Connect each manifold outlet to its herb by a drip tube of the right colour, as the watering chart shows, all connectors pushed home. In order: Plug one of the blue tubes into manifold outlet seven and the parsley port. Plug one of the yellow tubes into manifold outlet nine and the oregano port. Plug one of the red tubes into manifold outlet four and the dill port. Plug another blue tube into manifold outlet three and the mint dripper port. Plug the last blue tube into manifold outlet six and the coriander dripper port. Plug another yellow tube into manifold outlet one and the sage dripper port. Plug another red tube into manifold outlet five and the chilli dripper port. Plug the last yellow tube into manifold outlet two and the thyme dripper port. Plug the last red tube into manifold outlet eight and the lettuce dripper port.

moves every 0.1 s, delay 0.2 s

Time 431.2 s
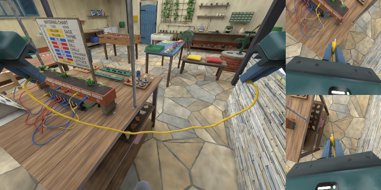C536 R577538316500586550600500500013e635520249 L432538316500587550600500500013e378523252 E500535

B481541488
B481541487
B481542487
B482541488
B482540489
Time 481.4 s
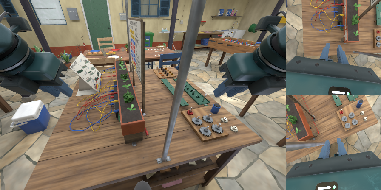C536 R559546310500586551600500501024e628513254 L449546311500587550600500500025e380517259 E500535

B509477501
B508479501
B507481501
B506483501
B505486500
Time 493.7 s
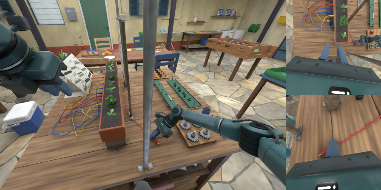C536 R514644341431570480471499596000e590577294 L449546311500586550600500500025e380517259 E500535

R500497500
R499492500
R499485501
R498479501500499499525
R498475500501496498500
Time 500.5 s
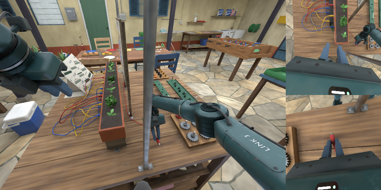C536 R524637335516587453405501468013e557564304 L449546311500586550600500500025e380517259 E500535

R515457489499529500500e553477495
R515456489499534501500e556477490
R515456489499537501500e555478486
R515456489499539500500
R515456490499539500500
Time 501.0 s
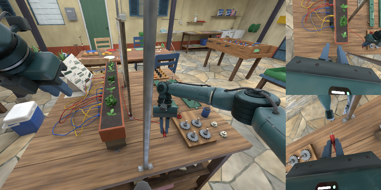C536 R531616330496587451400500509013e583552303 L449546311500586550600499500025e380517259 E500535

R515455491499539501500
R515454492499539502500e547482467
R516452492499538504500e545481462
R516450492499538505500e541483459
R516448493498538506500e536486457
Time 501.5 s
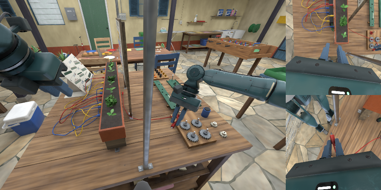C536 R539593325463586465430499571013e610543289 L449547311500586550600500500025e380517259 E500535

R517446494498538507500e532487455
R517446494498538507500e527490456
R518445494499538507500e523491456
R518445495499537508500
R517443497501536509500
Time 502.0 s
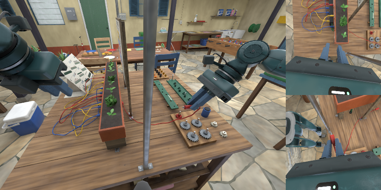C536 R548565321440580498491496599013e629535267 L449546311500587550600499500025e380517259 E500535

R514441499504534510500
R512437500507532511500
R510434502510530512500
R508431503513528513500
R508430504514527513500e499485493
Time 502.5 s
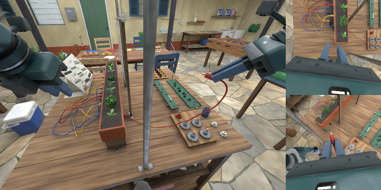C536 R556535320439568541552495585013e635533250 L449546311500586550600500500025e380517259 E500535

R508430503515527513500
R508431503515527513500
R508434502514525512500
R507442502513520510500
R506451501512516508500
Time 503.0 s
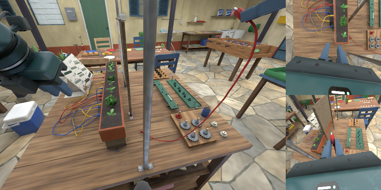C536 R560498321457540581587495549013e634524248 L449546311500586550600500500025e380517259 E500535

R505461501511512506500
R503468501509508504500e494485501
R502472501508505502500
R501474500508505501500
R501475500508505501500
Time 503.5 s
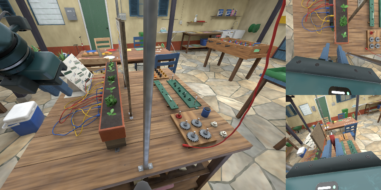C536 R563474321477518596597500523013e629514251 L449546311500586550600500500025e380517259 E500535

R501474501509504502500
R501472501509504502500
R501468500510504502500
R500460500513504502500e492488502
R501453500516503502500e491487502
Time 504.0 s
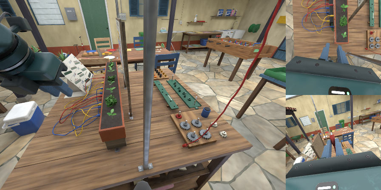C536 R564460321485502599599500515013e626509253 L449546311500586550600500500025e380517259 E500535

R501449499516501502500e491488503
R500451499516500502500e491490505
R500462499513500501500
R500475499509500501500
R500487500505500501500
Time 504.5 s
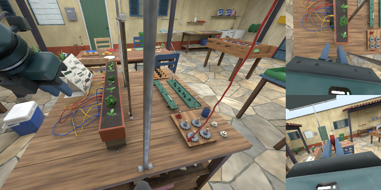C536 R564437321489477597599500511013e622503255 L449546311500586550600500500025e380517259 E500535

hold
hold
hold
hold
hold
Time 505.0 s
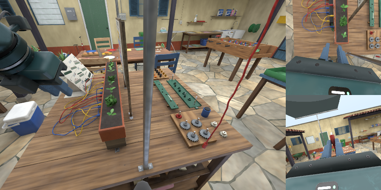C536 R564430321489468594599501511013e620501256 L449546311500586550600500500025e380517259 E500535

hold
B499501498
B496504494
R500500499 B491508486
B486513478
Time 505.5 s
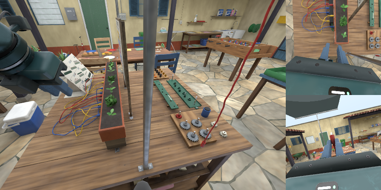C536 R564430321489469594599501511013e620501256 L449546311500586550600500500025e380517259 E500535

B481518471
B477522464
B474526458
B471530452
B467533447
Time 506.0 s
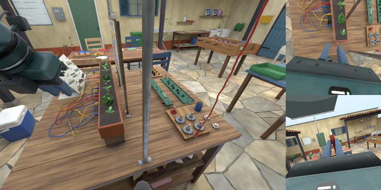C536 R564430321489469594599501511013e620502256 L449546311500587550600500500025e380517259 E500535

B464536443
B463538440
B461540436
B460542434
B459542433
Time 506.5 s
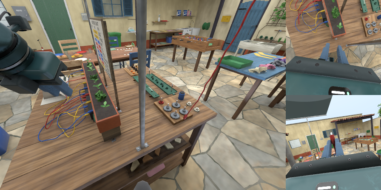C536 R564430321489468594599501511013e620502256 L449546311500586550600500500025e380517259 E500535

B459542433
B460541434
B461541436
B462539438
B464537441
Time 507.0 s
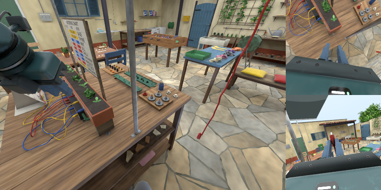C536 R564430321489468594599501511013e620502256 L449546311500586550600500500025e380517259 E500535

B467534445
B469531450
B472527456
B476524462
B480519468
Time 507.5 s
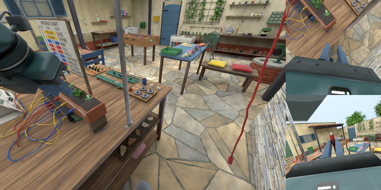C536 R564430321489468594599501511013e620502256 L449546311500586550600500500025e380517259 E500535

B485515475
B489510483
B494506491
hold
hold
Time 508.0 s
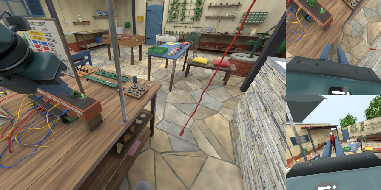C536 R564430321489468594599501511013e620502256 L449546311500586550600500500025e381517259 E500535

hold
hold
hold
hold
hold
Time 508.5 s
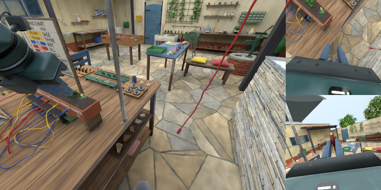C536 R564430321489469594599501511013e620501256 L449546311500586550600500500025e380517259 E500535

hold
hold
hold
L505505501497498499515
L512511501494495498500
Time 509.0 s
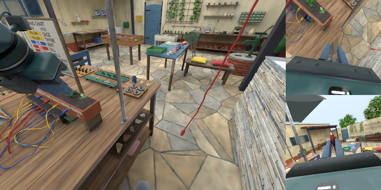C536 R564430321489469594599501511013e620501256 L449546311500586550600500500025e380517259 E500535

L522521503490492497500
L530529504486488495500
L539536504481485493500
L544540505478482492500e538495544
L547543505477482492500e540501543
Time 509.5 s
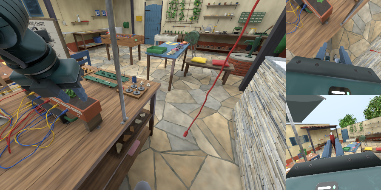C536 R564430321489469594599501511013e620501256 L457554312499593538599496512040e387513268 E500535

L548543505477482492500
L548542504478481492500
L549540505478481491500
L551539504479482488500
L553537504481482486500e526534523
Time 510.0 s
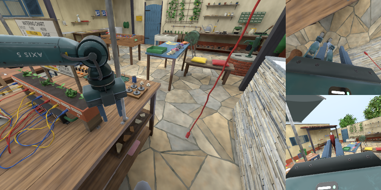C536 R564430321489469594599501511013e620502256 L481575314506600498589495546040e407516290 E500535

L554535504484481483500e521537518
L556533505485481481500e517540514
L557531505486481479500e516542511
L557530505487481478500
L557530506487481478500
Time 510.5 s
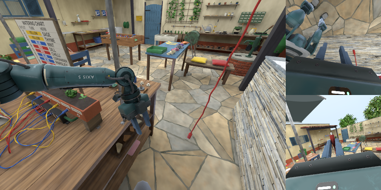C536 R564430321489469594599501511013e620501256 L509594316536589472568496574040e421534302 E500535

L556529507487481479500
L550526507489482481500
L542521506491484484500
L530514505494489488500
L519509504496493491500
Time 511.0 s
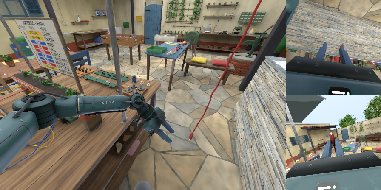C536 R564430321489469594599501511013e620501256 L538609319573562471538498592040e431560304 E500535

L509504503
L503502501500498498500
hold
hold
hold
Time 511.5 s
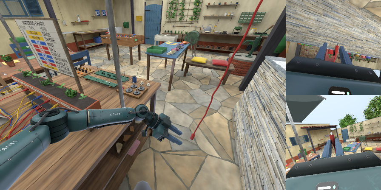C536 R564430321489469594599501511013e620501256 L547614321583550477527500596040e435570302 E500535

hold
hold
hold
hold
hold
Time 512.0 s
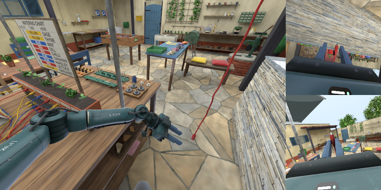C536 R564430321489469594599501511013e620501256 L547614321584550477527500596040e435570302 E500535

hold
hold
hold
hold
hold
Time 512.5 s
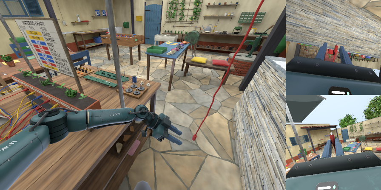C536 R564430321489469594599501511013e620501256 L547614321584550477527500596040e435570302 E500535

hold
hold
hold
hold
hold
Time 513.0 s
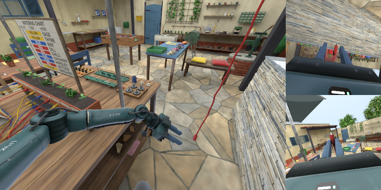C536 R564430321489469594599501511013e620501256 L547614321584550477527500596040e435570302 E500535

hold
hold
hold
L506499502
L514498503499500501500
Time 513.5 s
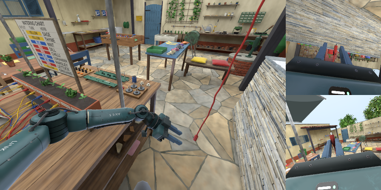C536 R564430321489469594599501511013e620501256 L547614321584550477527500596040e435570302 E500535

L523497503498500501500
L529497503
L530498501499500500500
L527499498499500500500
L521500497
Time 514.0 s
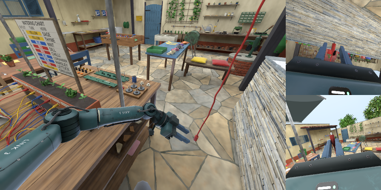C536 R564430321489469594599501511013e620501256 L557613322583550476527502596040e444570303 E500535

L515499497
L507500498
L502500499
hold
L500500500500500500460
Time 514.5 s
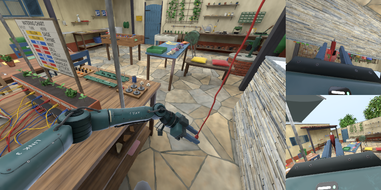C536 R564430321489468594599501511013e620501256 L565612321583550475527503596040e453570303 E500535

hold
hold
hold
hold
hold
hold
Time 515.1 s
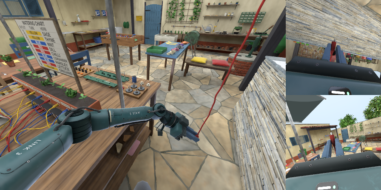C536 R564430321489469594599501511013e620501256 L565612321583550475527503596015e453570303 E500535

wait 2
R500504500498500500500 L494496500502501501500
R501510500496500500500 L487492499504503503500
R502519500494500499500 L477485499507505505500e480474508
R503527500491501499500 L468478497509507507500
R504534500487501499500 L459472498511509509500
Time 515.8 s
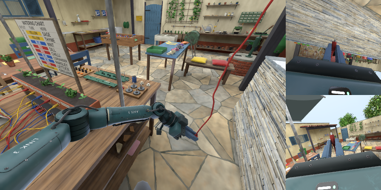C536 R564431321489471595599501511013e621502256 L563611321582552475528501596013e451568303 E500535

R504538500485501499500 L453469497513511510500
R505541500485501499500 L450467497514512511500
R505541499485501499500e508508493 L450466496514512511500
R505541499485501499500e507507493 L450466497514512511500
R505540498485501499500e506507495 L449466497514511511500
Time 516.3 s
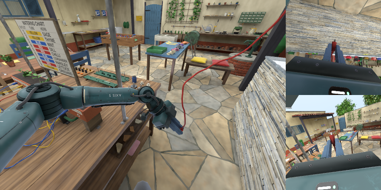C536 R566449321491492599600501509013e624506254 L542597319569569476544486589013e435548306 E500535

R505541499485501499500e505508497 L449466498514511511500
R505541499485501499500e505508497 L449465498514512512500
R505542499485501499500e505508498 L449465498514512512500
R505541498485501500500e505508498 L449466498514512512500
R505542498484501499500e504508498 L447468499515512512500
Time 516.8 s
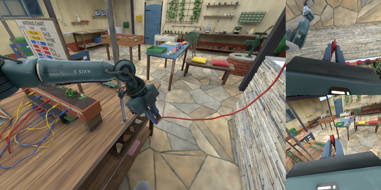C536 R569471320492518598600502507013e628510251 L516579317550586485564476573013e418528300 E500535

R505544498484501499500 L446470499515512512500
R505545497483501499500 L444472499516512512500e470482471
R505546497483501499500 L443474499516513513500e470485469
R506546496483501499500 L442475499516513513500e470491468
R506546496483501499500 L442475499516513513500e470497467
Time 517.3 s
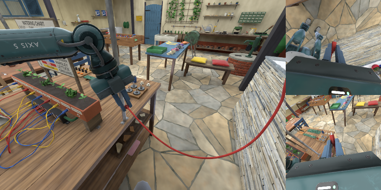C536 R572493319495545589600502505013e630515250 L488563316529596502582474550013e403516287 E500535

R506545496483502499500 L443474500516513513500e471500466
R506545496483502498500 L443474499516513513500e472505465
R506545496483501498500 L443474499516513513500e472510464
R505545496483501499500 L443474500516513513500e474513463
R505541496485501499500 L448476500515511512500
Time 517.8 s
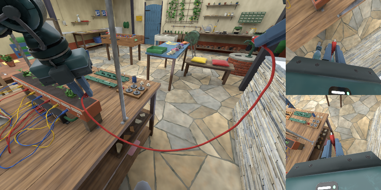C536 R575517317498570572600501502013e632520250 L459550316511596526596482523013e387515269 E500535

R504534496487501499500 L457480499512509511500
R503524497491500500500 L469485500509507508500
R502516499494500500500 L480490500506505505500
R502508500 L490495500
R501502500
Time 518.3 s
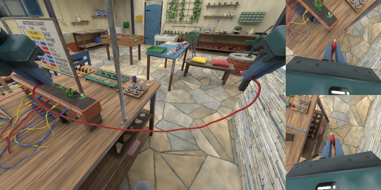C536 R577536316500585552600500500013e633525251 L435540315501588548600498502013e376522254 E500535

R500499500500500500500
hold
hold
hold
hold
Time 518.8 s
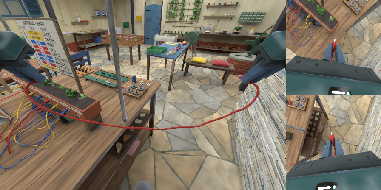C536 R577538315500587550600500500013e633525251 L432538315500587550600500500013e375523252 E500535

hold
hold
hold
B499501499
B496504497
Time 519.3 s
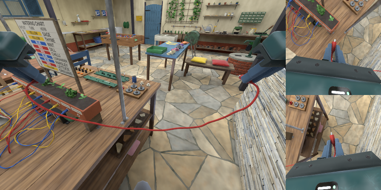C536 R577538315500587550600500500013e633525251 L432538315500587550600500500013e375523252 E500535

B492508495
B488512493
B484516491
B481519489
B479522487
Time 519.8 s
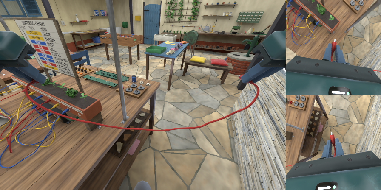C536 R577538315500587550600500500013e633525251 L432538315500587550600500500013e375523252 E500535

B476524485
B474527483
B471530482
B469532480
B466534479
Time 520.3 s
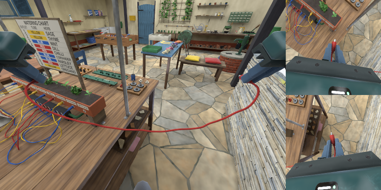C536 R577538315500587550600500500013e633525251 L432538315500587550600500500013e375523252 E500535

B465536478
B463538477
L499500500 B462540476
B461541476
B460541475
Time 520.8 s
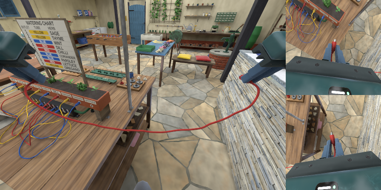C536 R577538315500586550600500500013e633525251 L432538315500587550600500500013e375523252 E500535

B460541475
B460542475
B460542475
B460542475
B461541475
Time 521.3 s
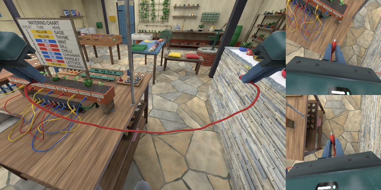C536 R577538315500586550600500500013e633525251 L432538315500587550600500500013e375523252 E500535

B462540476
B463538477
B464536478
B466534479
B469533480
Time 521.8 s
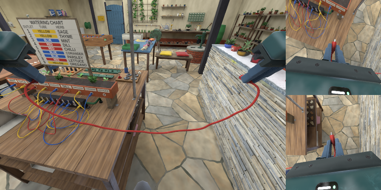C536 R577538315500586550600500500013e633525251 L432538315500587550600500500013e375523252 E500535

B471530482
B473527483
B476524485
B479522487
B482519489
